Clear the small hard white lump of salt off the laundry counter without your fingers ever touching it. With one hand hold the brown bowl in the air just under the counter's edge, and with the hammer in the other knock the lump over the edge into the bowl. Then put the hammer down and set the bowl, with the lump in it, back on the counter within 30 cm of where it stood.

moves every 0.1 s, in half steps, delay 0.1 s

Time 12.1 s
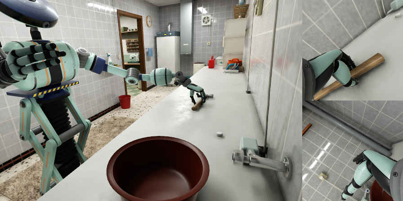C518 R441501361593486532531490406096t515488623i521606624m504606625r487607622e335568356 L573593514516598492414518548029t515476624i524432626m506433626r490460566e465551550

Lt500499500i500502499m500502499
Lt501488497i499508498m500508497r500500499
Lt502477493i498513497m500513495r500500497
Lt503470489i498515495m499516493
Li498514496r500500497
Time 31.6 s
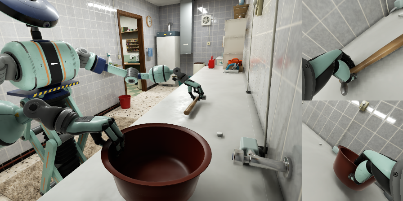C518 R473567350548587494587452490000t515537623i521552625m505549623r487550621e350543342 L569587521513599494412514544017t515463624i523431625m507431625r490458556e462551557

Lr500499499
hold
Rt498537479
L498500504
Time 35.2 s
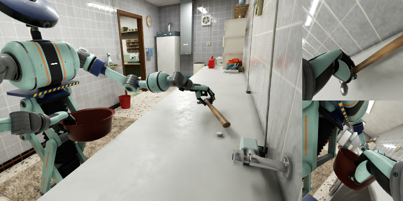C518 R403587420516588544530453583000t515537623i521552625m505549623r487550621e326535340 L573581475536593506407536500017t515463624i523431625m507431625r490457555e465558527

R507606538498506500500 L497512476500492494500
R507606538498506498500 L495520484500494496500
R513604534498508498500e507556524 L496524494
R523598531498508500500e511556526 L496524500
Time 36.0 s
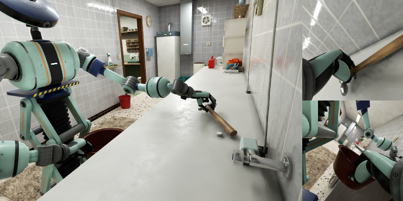C518 R415621426522588542541452578000t515536623i521551625m505549622r487549621e337558348 L574588469539592508408539495017t515463624i523431625m507431625r490457555e464559519

R528496497498506500500 L494504504
hold
hold
R498498508500500500500
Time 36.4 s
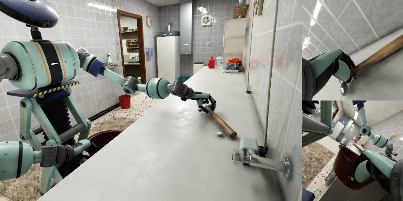C518 R420621424523588541544453576000t515536623i521551625m505549622r488549621e340558349 L574590469538592508408539495017t515463624i523431625m507431625r490457555e464559519

hold
R500500508
hold
hold
hold
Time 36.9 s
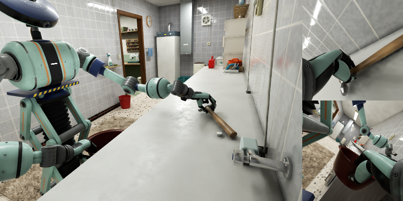C518 R420621424523588541544452576000t515536623i521551625m505549622r488549621e340558349 L574590469538592508408539495017t515463624i523431625m507431625r490457555e464559519

L494496504
hold
hold
hold
L496502504
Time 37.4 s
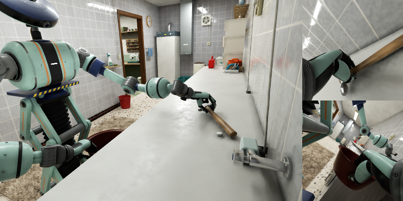C518 R420621424523588541544452576000t515536623i521551625m505549622r488549621e340558349 L574589469539592508408539495017t515463624i523431625m507431625r490457555e464559519

L494506504
L494510504498498498500
L492512504
L494510504
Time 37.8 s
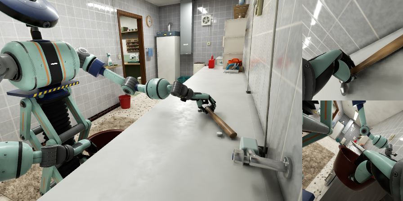C518 R420621424523588541544452576000t515536623i521551625m505549622r488549621e340558349 L574591469539592508408539494017t515463624i523431625m507431625r490457555e463560519

L494508504500500498500
L494508504i498524492
Rt499538479m500488491r501493497 L494510504
L496508504
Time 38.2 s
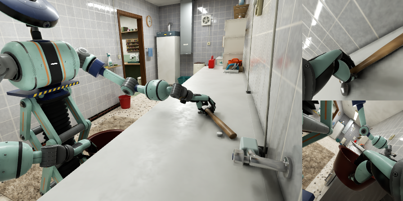C518 R420621424523588541544452576000t515536623i521551625m505549622r488549621e340558349 L573593469540591508409540494017t515463624i524431625m507431625r490457555e463561519

L494496504
Lt505459474i497524491m498524488
hold
hold
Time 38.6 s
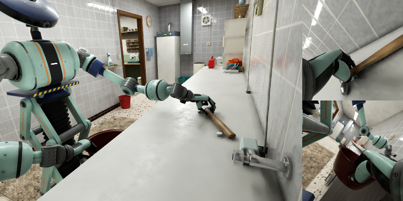C518 R420621424523588541544452576000t515536623i521551625m505549622r488549621e340558349 L573592469540591508409540494017t515463624i525432625m507430625r490457555e463561518

L496498506
hold
L494498504
L480496501
L458494501
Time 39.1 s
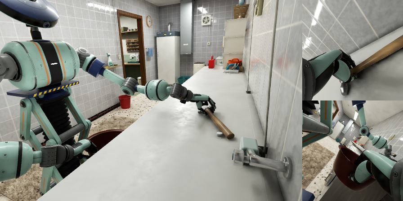C518 R420621424523588541544452576000t515536623i521551625m505549622r488549621e340558349 L573592469540591508409540494017t515463624i525432625m507431625r490457555e463561519

L426494498
L400496497
L386500494
L386500494
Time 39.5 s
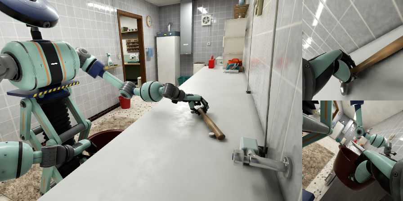C518 R420621424523588541544452576000t515536623i521551625m505549622r488549621e340558349 L560591468540591508409540494017t514463624i525432625m507431625r490457555e457570525

L388502494t507458474i496522492m498523489e466534491
L394502495498502500500e470528487
L424504496500514502500e482516491
L460502499500528502500i497523491m501522490e498500498
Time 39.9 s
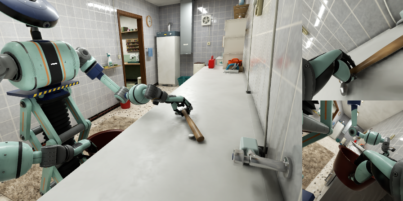C518 R420621424523588542544452576000t515536623i521551625m505549622r488549621e340558349 L538591466540591507409541495017t514464624i524432625m504431625r490457555e447579533

L488502500500536500500e512488506
L500502500500540500500
L504502500500542500500
L500500502500542500500
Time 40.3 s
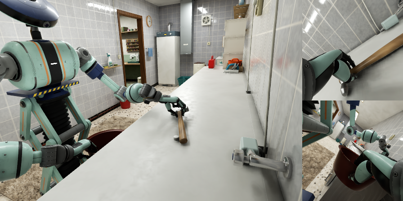C518 R420621424523588541544452576000t515536623i521551625m505549622r488549621e340558349 L533591464541591498410541516017t515464624i524432625m504432624r490457555e445578543

L484500507500536500500
L467500515500528500500
L471502515498516502500
hold
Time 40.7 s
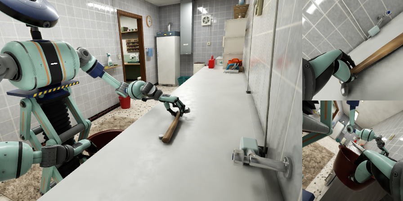C518 R420621424523588541544452576000t515536623i521551625m505549622r488549621e340558349 L530591464539591489417540539017t515464624i524432625m504432624r490457555e445574554

hold
Rt500537480m501488492r501492496
L500500504
hold
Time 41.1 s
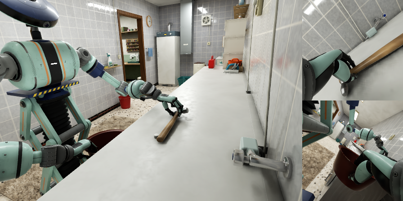C518 R420621424523588541544452576000t515536623i521551625m504549622r488549621e340558349 L529591465538592487418540541017t515464624i524432625m504432624r490457555e445574556

Rm502489492 L500500506
L502502508
hold
hold
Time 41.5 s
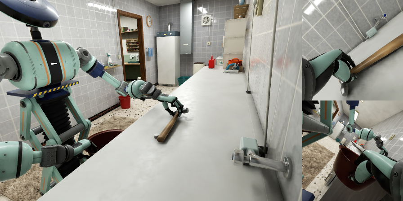C518 R420621424524588541544452576000t515536623i521551625m503549622r488549621e340558349 L529591465538592487418540540017t515464624i524432625m504432624r490457555e445574556

hold
L477502515500500498500
L453502524500500496500t505457474i496524491m501521491
L435502534500502496500
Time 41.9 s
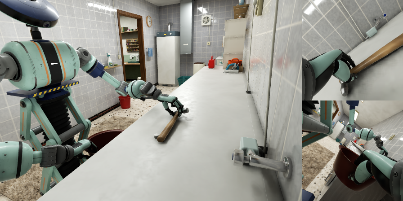C518 R420621424523588541544452576000t515536623i521551625m503549622r488549621e340558349 L528591465538591487418540541017t515464624i524432625m504432624r490457555e444574557

L431500538
L427502540
L425504540e484512503
L427502542
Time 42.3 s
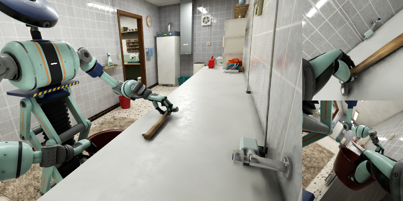C518 R420621424523588541544452576000t515536623i521551625m503549622r488549621e340558349 L514591472540591487419541542017t515464624i523432625m506431625r490457555e436575567

L427504542
L427504544
L427504544
L428504546
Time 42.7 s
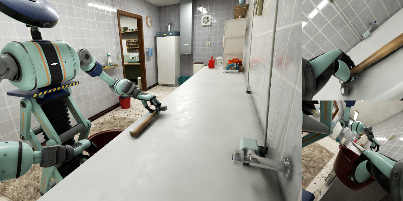C518 R420621424523588541544452576000t515536623i521551625m503549622r488549621e340558349 L499591479540591487419542542017t514464624i523432625m506431625r490457555e427573578

L435506542
L459506531
hold
hold
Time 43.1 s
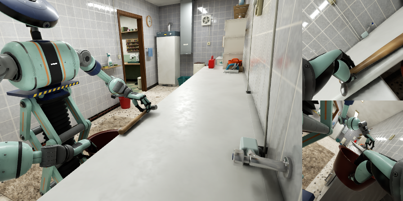C518 R420621424523588541544452576000t515536623i521551625m503549622r488549621e340559349 L486591485540591487419541542017t514464624i523432625m506431625r490457555e419569587

hold
L500504510500498500500
hold
R490500512500498500500 L506494514
